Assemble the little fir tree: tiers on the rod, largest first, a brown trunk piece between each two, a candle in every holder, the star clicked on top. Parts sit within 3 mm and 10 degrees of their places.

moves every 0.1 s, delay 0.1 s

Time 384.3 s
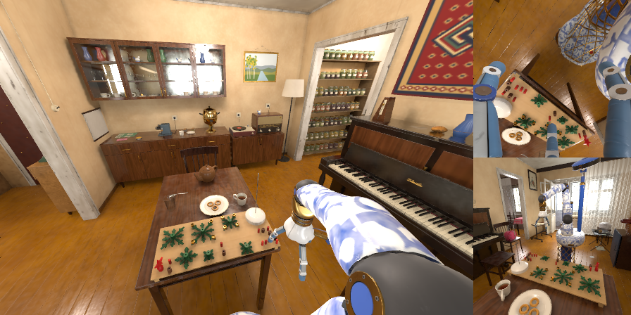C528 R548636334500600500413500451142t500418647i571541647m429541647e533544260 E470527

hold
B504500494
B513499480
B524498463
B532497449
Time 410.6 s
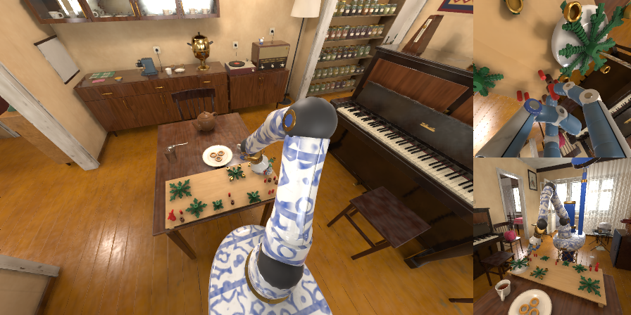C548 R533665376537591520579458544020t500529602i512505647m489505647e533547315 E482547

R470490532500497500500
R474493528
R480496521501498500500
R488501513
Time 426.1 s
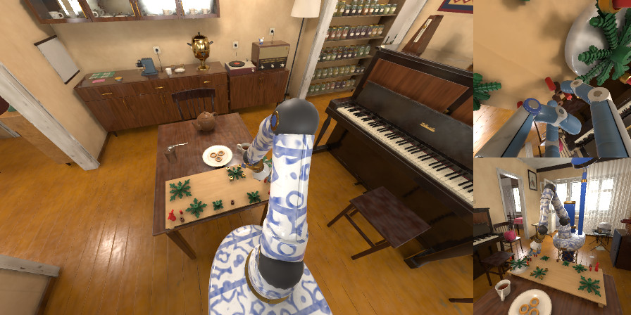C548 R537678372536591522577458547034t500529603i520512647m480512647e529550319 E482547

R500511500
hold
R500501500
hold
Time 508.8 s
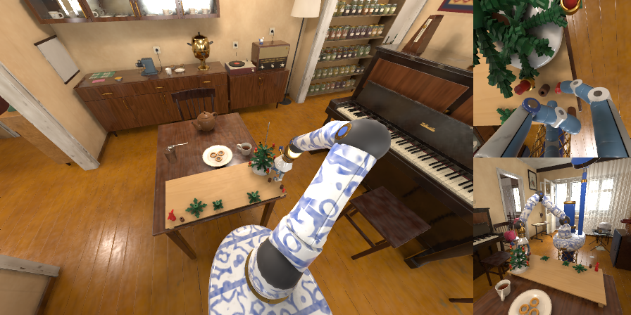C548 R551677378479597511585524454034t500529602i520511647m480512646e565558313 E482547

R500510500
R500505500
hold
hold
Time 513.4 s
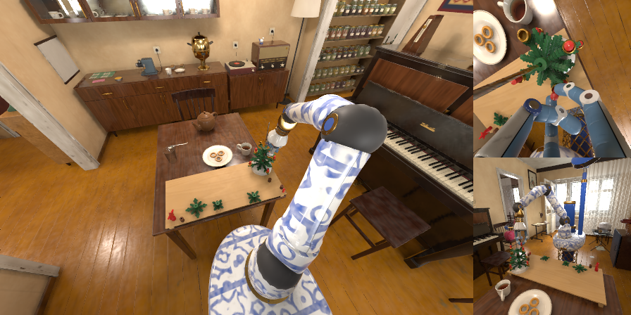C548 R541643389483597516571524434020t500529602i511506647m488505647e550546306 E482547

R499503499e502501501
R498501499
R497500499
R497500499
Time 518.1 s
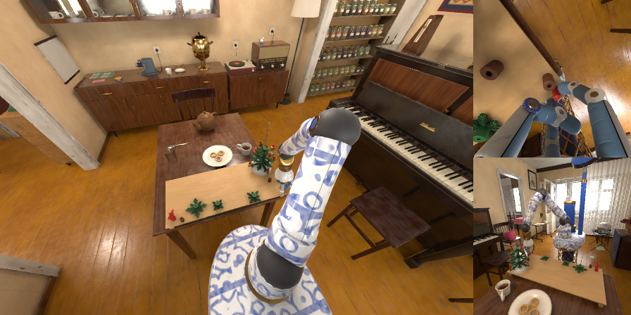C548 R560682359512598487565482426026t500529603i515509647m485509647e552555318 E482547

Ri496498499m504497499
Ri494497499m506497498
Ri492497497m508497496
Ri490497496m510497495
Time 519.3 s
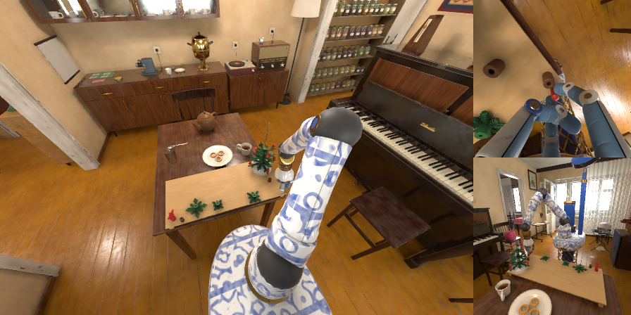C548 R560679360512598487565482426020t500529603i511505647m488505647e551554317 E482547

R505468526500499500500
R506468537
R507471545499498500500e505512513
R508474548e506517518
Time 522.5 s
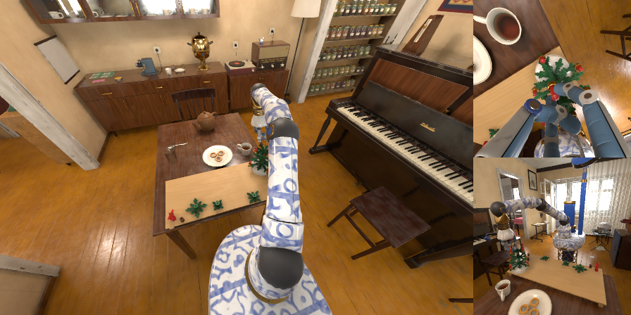C548 R532643415513598487572482433020t500529602i511505647m488505647e533577342 E482547

R499503499
R498501499
hold
hold
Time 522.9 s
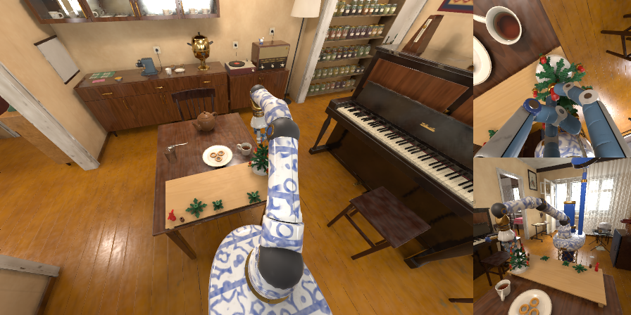C548 R532645414513598487572482433020t500529602i511505647m488505647e533577342 E482547

hold
hold
Rt500499498i509505500m491505500
Ri508505499m492505499
Ri508504499m492504499
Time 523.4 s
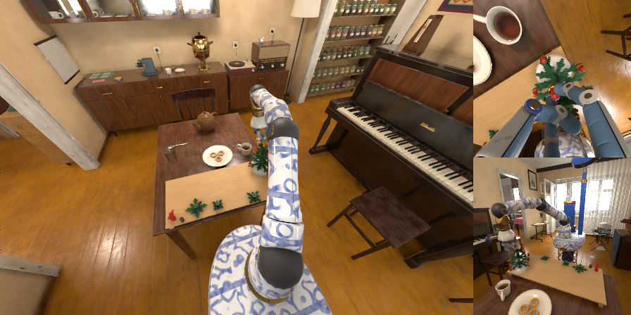C548 R532645414513598487572482433021t500528602i512506647m488506646e533577342 E482547

Ri509505500m491505500
Rt500500501i505503501m496503501
Ri502502500
Rt500501502m501501501
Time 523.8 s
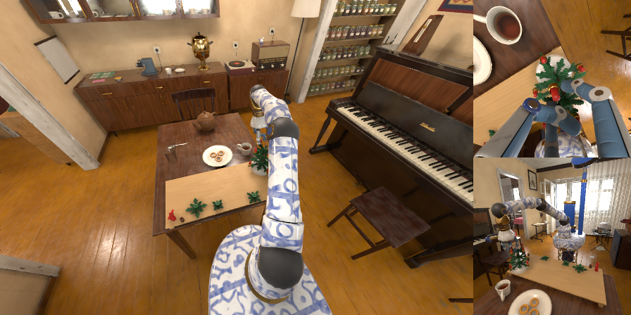C548 R532645414513598487572482433036t500528601i522512646m478511646e533577342 E482547

Ri499500500
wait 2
R499495500
R499489499
R497483494500498499500
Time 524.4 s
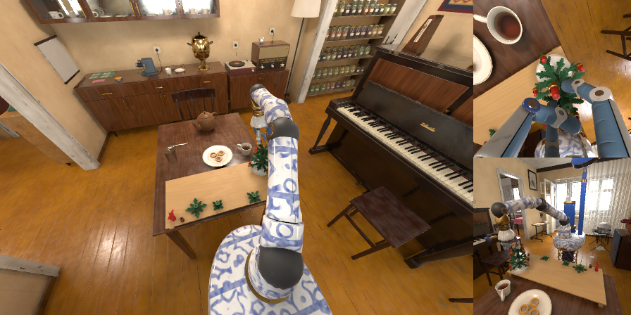C548 R531643414513598487572482433036t500529603i522512647m478512647e533577342 E482547

R493480488499497499500
R485481477498494497500
R479485467496491496500
R476489460495488494500
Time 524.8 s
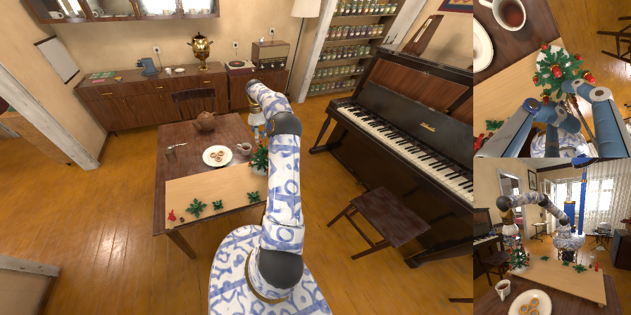C548 R527636407517598487575478438036t500529603i522512647m478512647e531569337 E482547

R478494458495487493500
R487501458495486493500e496475475
R500507459495486493500e501479477
R514514464495486493500
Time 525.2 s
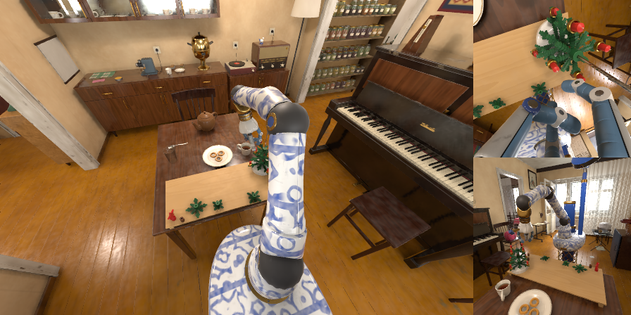C548 R520634390530594485583467456036t500529603i522512647m478512647e528556326 E482547

R523518469496486492500
R529521474496485491500
R533522477497485491500
R534524480498485491500
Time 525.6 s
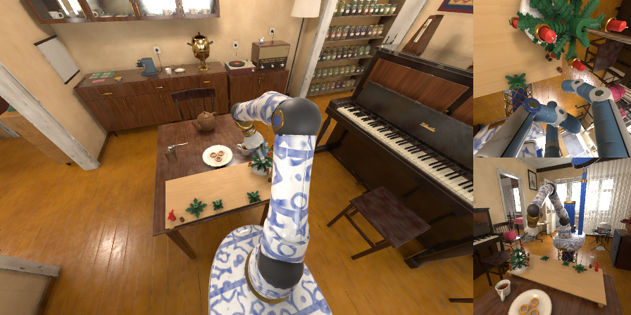C548 R531642377544589488586454476036t500529603i522512647m478512647e529549318 E482547

R536525481498485491500
R536527482499485491500e506497495
R536530482500485491500
R533534483500486492500
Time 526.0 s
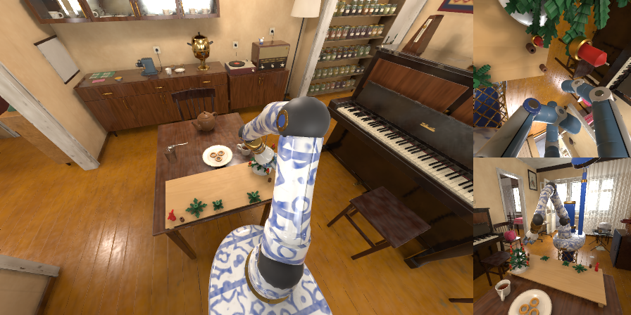C548 R547654369557582498582443497036t500529603i522512647m479512647e531547314 E482547

R528536486500488493500
R518536491500492495500
R509532495501496497500
R502523498501498499500
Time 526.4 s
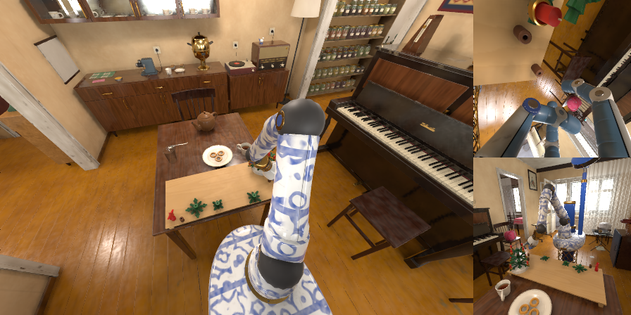C548 R557669364564577506576436509036t500529603i522512647m479512647e532550319 E482547

R500514500e503509510
R500507500
hold
hold
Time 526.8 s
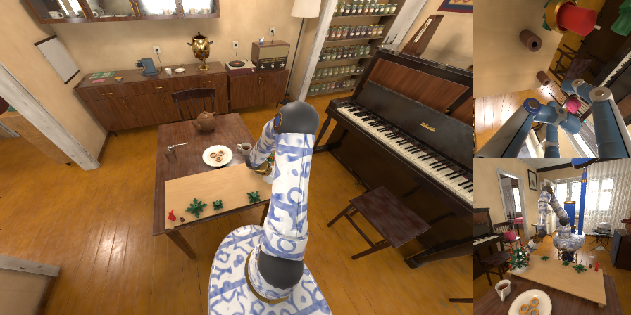C548 R557674363564577507576436509036t500529603i522512647m479512647e532554324 E482547

R500499500
R500500500
R500505500
R500510501
R500516501
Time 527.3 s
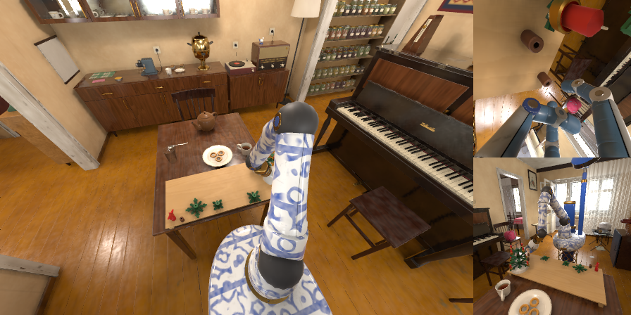C548 R557676363564577507576436509036t500529603i522512647m479512647e532555324 E482547

R500519500
R500516500
R500510500
R500505500
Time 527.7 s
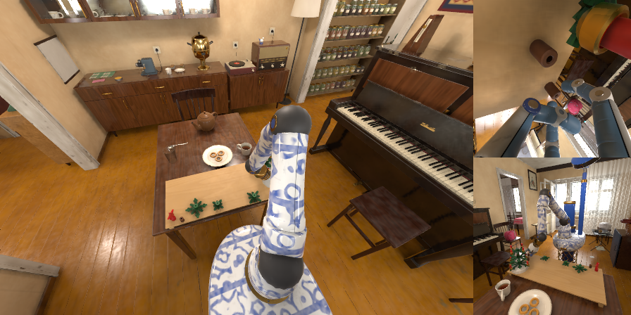C548 R558683363564576507576436509036t500529603i522512647m479512647e532560329 E482547

hold
hold
hold
Ri492496500m508495500
hold
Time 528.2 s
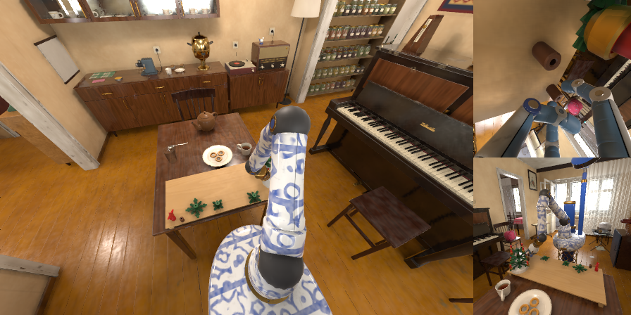C548 R558683364564577507576436509036t500529603i521512647m479512647e532561330 E482547

Ri493496500
hold
Ri495497499m504498499
Ri494497498m506498498
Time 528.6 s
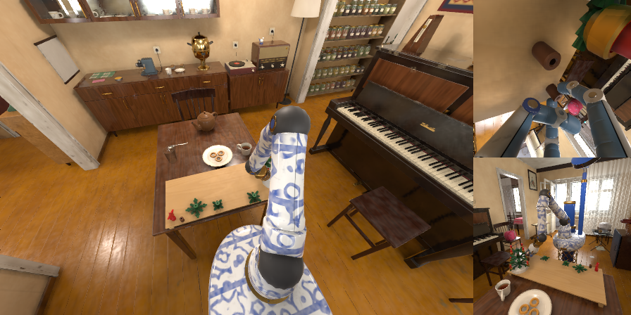C548 R558683364564577507576436509027t500529603i516509647m484508647e532560330 E482547

Ri492496497m508498497
Ri491496496m509498496
Ri490496495m510498495
Ri489497494m511498495
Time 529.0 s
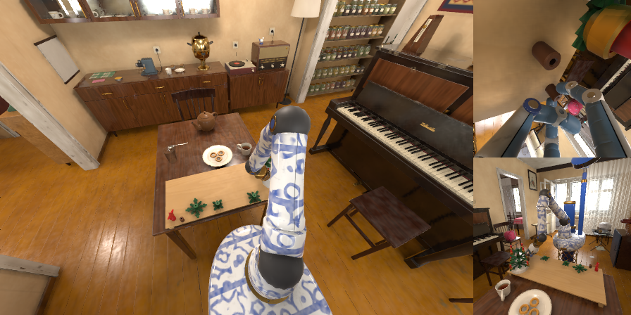C548 R558683364564576507576436509025t500529603i515507647m486507647e532560330 E482547

hold
hold
R500495500
R500489500
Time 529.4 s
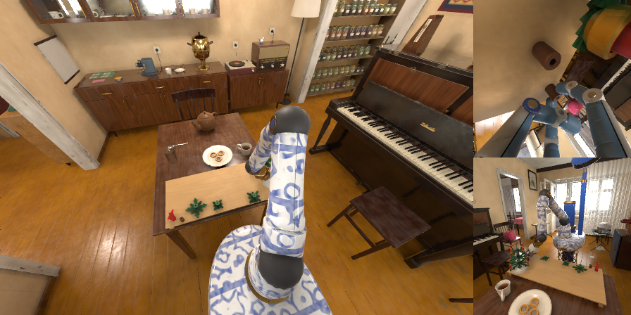C548 R558683364564577507576436509024t500529603i514507646m486506646e532560330 E482547

R499479502
R497469504
R494459508500498500500
R492453513500497499500e500478472
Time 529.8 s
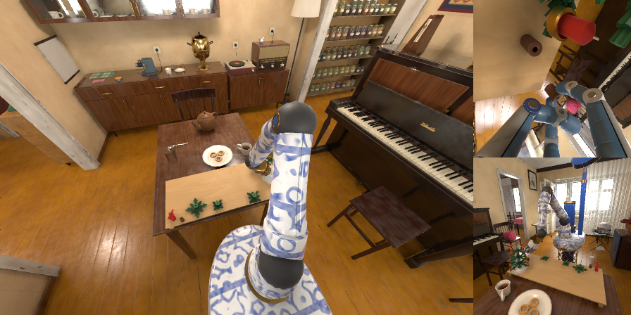C548 R557673365564577508576436509024t500529603i514507646m486506646e531555324 E482547

R490450516500497499500e500480474
R490450517499497499500e497483475
R489451518499496499500e495486477
R488451519500496499500e496488479
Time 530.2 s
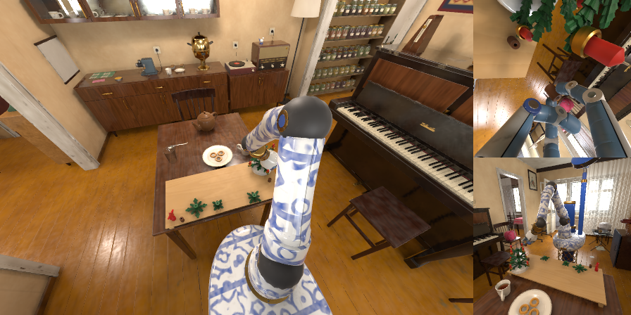C548 R552651372564576511575435514024t500529603i514507646m486506646e530546313 E482547

R488451519500496500500
R488452518500495500500
R488451519500495499500
R488451519500496499500
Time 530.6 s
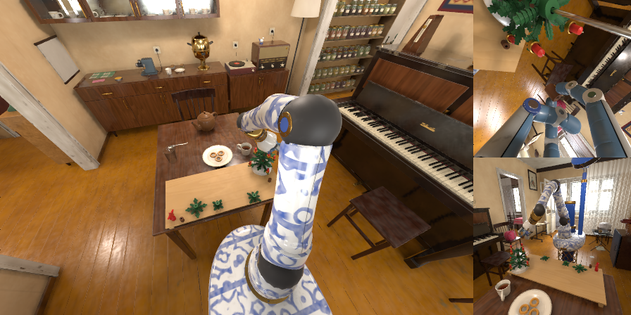C548 R547630380563576516574435519024t500529603i514507646m486506646e529541304 E482547

R488452520500496499500
R488452521500496499500
R487454522500496499500
R487458523500497499500
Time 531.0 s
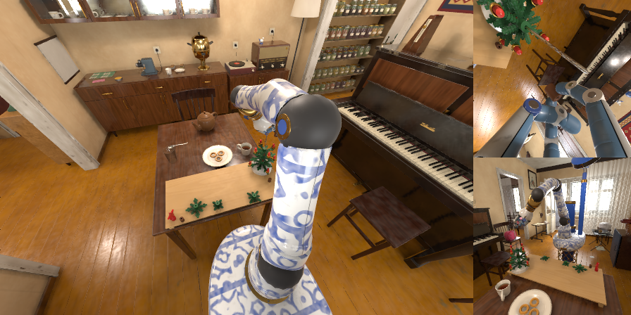C548 R542609389562576519572435523024t500529603i514507646m486506646e527540302 E482547

R487467522500498499500
R488479521
R490490517501499499500e500509517
R494498513
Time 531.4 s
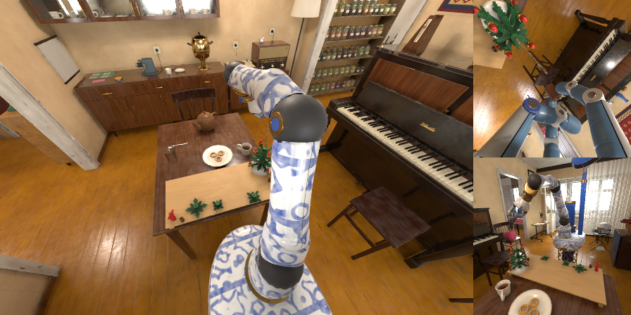C548 R536597398562576521571435526024t500529603i514507646m486506646e525543307 E482547

R498501506
R499501502
hold
hold
